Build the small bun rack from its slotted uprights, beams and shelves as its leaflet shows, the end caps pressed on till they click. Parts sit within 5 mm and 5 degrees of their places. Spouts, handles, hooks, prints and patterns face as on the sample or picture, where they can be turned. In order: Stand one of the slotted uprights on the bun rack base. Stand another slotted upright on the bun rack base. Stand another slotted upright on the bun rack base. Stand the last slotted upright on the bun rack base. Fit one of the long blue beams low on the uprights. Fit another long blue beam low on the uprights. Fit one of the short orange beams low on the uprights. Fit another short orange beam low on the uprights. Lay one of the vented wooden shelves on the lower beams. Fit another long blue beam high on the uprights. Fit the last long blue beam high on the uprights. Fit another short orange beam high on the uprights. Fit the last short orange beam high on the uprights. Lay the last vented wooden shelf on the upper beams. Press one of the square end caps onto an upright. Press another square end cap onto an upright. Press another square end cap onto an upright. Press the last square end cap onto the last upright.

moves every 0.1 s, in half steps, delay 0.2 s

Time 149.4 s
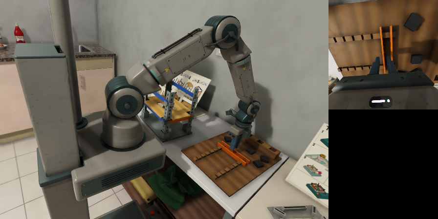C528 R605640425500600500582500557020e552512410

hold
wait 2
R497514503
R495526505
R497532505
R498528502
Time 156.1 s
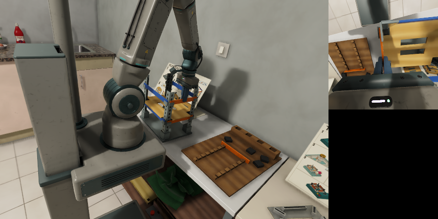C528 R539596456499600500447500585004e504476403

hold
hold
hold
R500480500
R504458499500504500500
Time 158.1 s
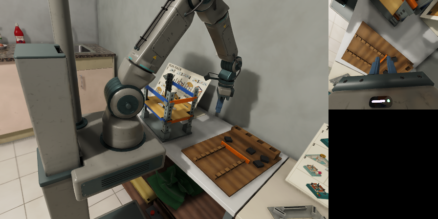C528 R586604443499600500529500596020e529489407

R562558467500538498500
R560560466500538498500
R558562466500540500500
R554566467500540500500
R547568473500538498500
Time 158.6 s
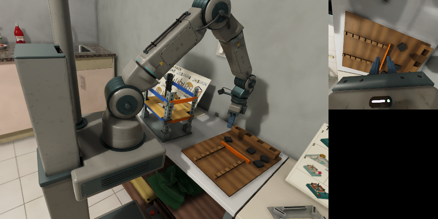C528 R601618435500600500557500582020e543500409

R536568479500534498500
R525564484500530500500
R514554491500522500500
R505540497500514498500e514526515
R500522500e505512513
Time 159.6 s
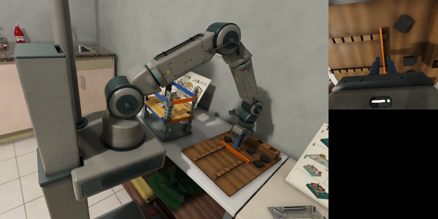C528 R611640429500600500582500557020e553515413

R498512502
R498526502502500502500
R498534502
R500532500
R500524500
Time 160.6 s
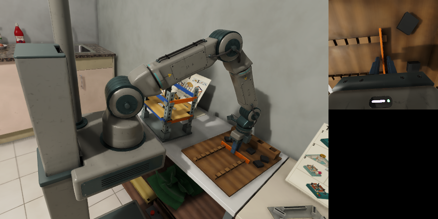C528 R611648430500600501582500557020e557521413

hold
hold
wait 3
R500482500
R500462500
R498438502500494500500
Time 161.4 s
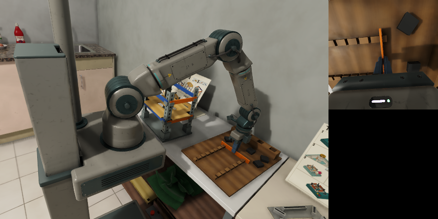C528 R611647430499600501582500557004e556520413

R496424509500486500500
R490410527500480500500
R480406548500476500500
R470412566498472500500e452452521
R464422576498470500500e452460525
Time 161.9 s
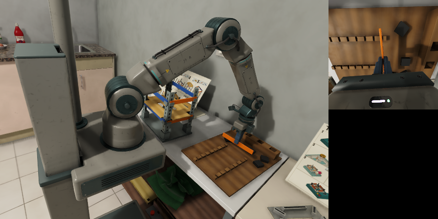C528 R609627435500600501574499567004e548507411

R459430583500472500500e454466525
R456436586500472500500e458472524
R452442587500472500500e461476525
R448446588500472500500
R446448586500472500500
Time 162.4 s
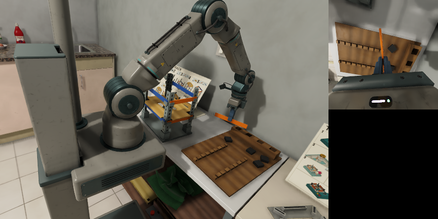C528 R599610454500600500556500583004e536498418

R441452583500472502500
R437452584500472502500
R435454583500472500500
R430454582500472500500
R428456578500472500500
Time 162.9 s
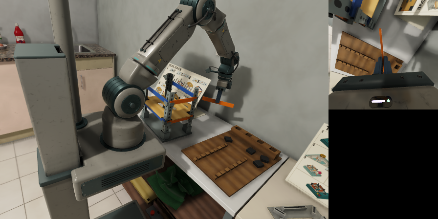C528 R582596478500600500531500595004e527494423

R425456575500472500500
R422458571500472500500
R417458568500472500500
R414460565500470500500
R411462561500472500500e461492519
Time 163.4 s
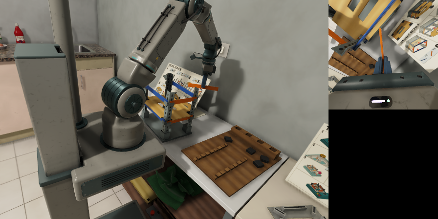C528 R561585498500600500506500600004e518491428

R409466560500472500500e462492521
R404468555500472500500e463492517
R400472549500472502500
R397476542500472502500
R396482538500472500500
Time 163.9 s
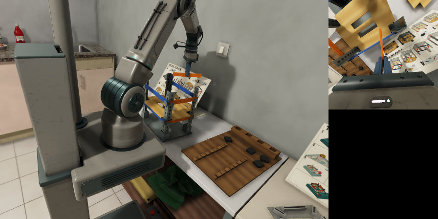C528 R537576512500600500480500598004e509489433

R390492531500472500500
R390504523500472500500
R400522511500472500500
R413538497500474500500
R441552485502480502500
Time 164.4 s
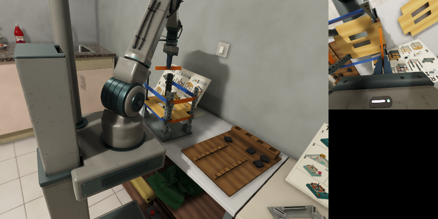C528 R512575519500600500458500591004e501488436

R470556476502486502500
R494550475
R505540478
R506524488
R503508495
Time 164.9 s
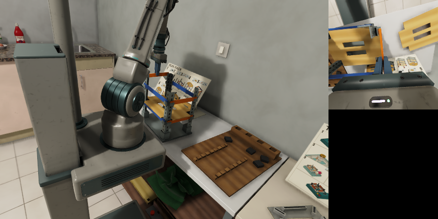C528 R501588514500600501447499585004e500488435

hold
hold
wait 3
R503502493
R504504489498500500500
R504508489
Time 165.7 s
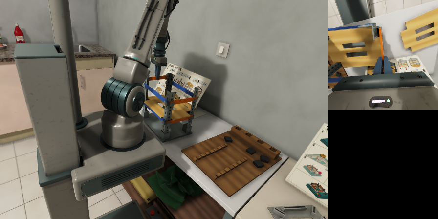C528 R502590513500600501447499585004e500488435

R503512493
R502516498
R500518498
R500518500
R500516500
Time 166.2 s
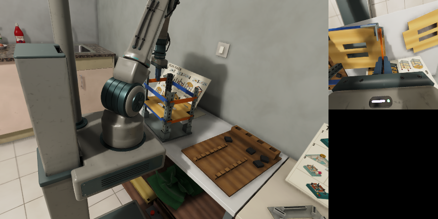C528 R502594512499600500447500585004e501489436

R500514500
R500510498
hold
R500504500
hold
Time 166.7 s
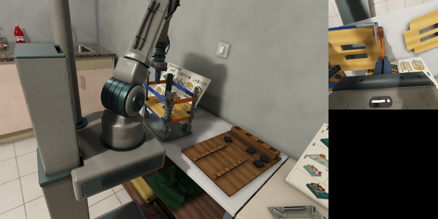C528 R502596512499600500447500585004e501490437

hold
R500504500500500500516
hold
hold
hold
hold
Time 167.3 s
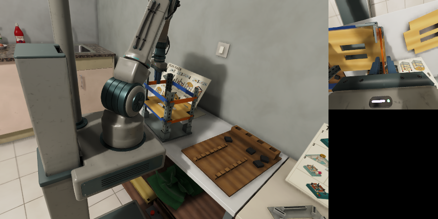C528 R502596512499600500447500585020e501490437

hold
R500478500
R498456502500504500500
R489444513500514500500
R474448529500526500517
R457464553500532500500e467510526
R444484568500536500500
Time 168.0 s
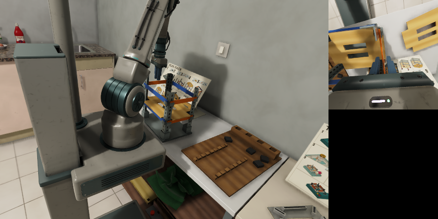C528 R500587515499600500455500589025e499488436

R435512574500538500500
R439534573502540500500
R442552569502540500500
R445560566502540500500
R448568561500538500500
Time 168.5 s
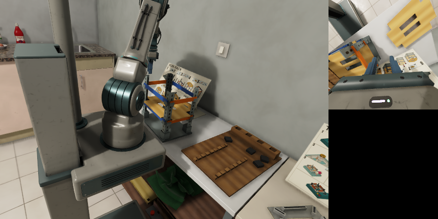C528 R486589531499600500484500599037e490498451

R452572558502538500500
R455576555502540500500
R455576553502540500500
R456580551500540500500
R458582549500538500500
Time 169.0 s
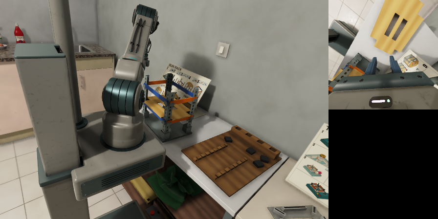C528 R473607546500600500520500598037e481516466

R461584546502538500500
R465584543502538500500
R473582533502536500500
R481578523502532500500
R491562512502524502500
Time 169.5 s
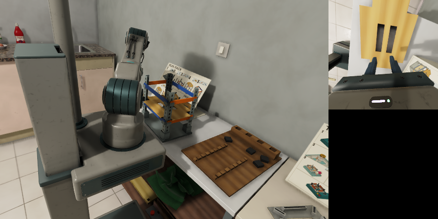C528 R462631559500600499555500584037e472541477

R495546507500516502500
R500524502
hold
R500498500502500500500
hold
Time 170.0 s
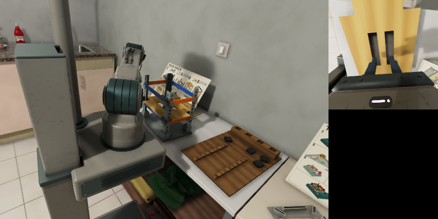C528 R460642560500600500565500576037e470551479

hold
R502516498
R502530498
R502534498
R500522500
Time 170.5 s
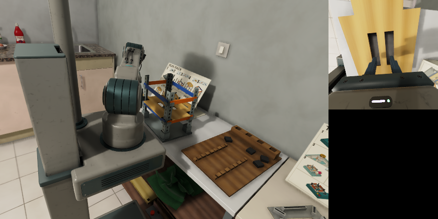C528 R460644560500600500565500576037e470552479

R500512498
hold
hold
R502500500500500500463
hold
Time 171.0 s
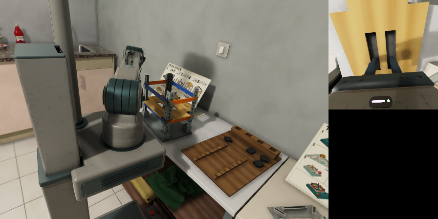C528 R460648560500600500565500576037e470554479

hold
hold
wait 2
R500480500
R500458498
R502426498
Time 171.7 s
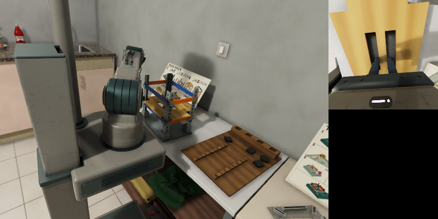C528 R461647560500600500565500576021e470554479

R505404493
R510390491500504502500
R517386484500506500500
R524388478500508500500
R529388473500508500500
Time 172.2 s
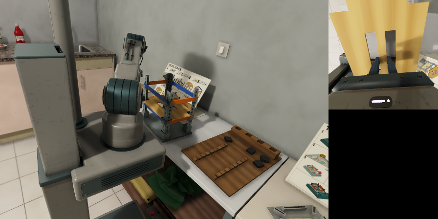C528 R463620558500600501567499574021e472535475

R536394467498508500500
R541398462498506500500
R547404456500506500500e518418451
R552408451500508500500
R559414445500508500500
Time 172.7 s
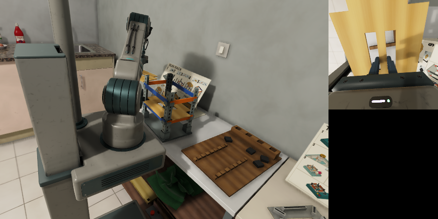C528 R474594549500600501572500570021e477513464

R565422442498508500500
R570430437500508500500
R571436433500508500500
R571442426500506500500
R573450424498506500500
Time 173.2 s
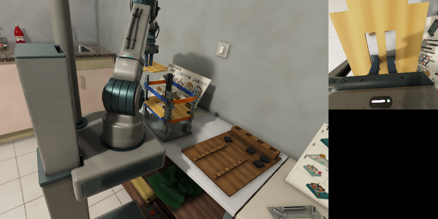C528 R489577535500600501576500565021e484495448

R572460418498508498500
R571468414498508498500
R567476409500508500500
R565484405500508500500
R557494401500506500500
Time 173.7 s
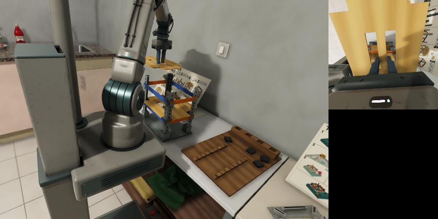C528 R509567511500600500581500559021e489483430

R551504398498506500500
R544518396498508500500
R541532400500508500500
R529542420
R518546443500502500500
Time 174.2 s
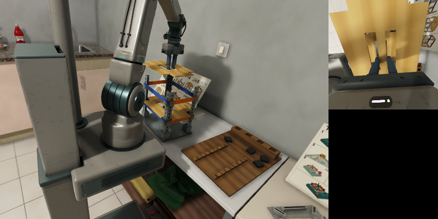C528 R522571485500600500584500554021e489475412

R507542470
R503534487
R501518496
R500506500
hold
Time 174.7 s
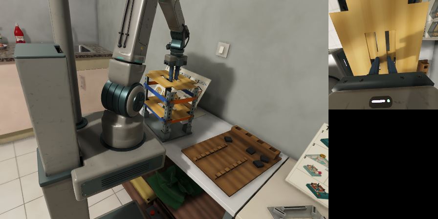C528 R524580479500600500584500554021e490475411

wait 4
R500502500
R500508500
R500512500
R500514500
R500512500
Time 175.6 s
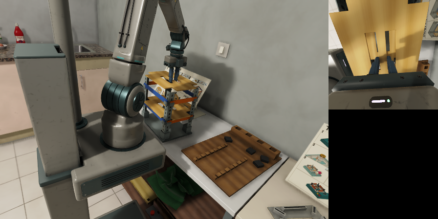C528 R523581480500600500584500554021e491475412

R500512500
R500510500
R502506500
R502502500
hold
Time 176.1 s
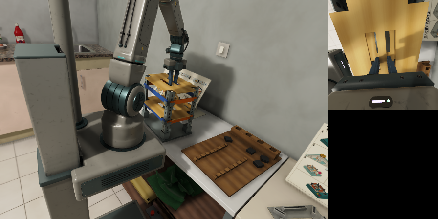C528 R524584480500600500584500554021e491476413

hold
hold
R498516498
R498530498e500506518
R500536500
R500530502
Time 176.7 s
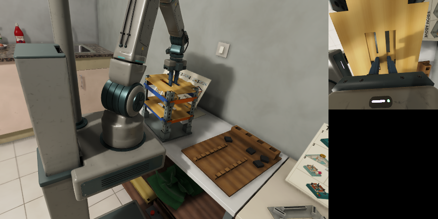C528 R524588479500600500584500554021e492476415

R500522500
R500514498
hold
hold
hold
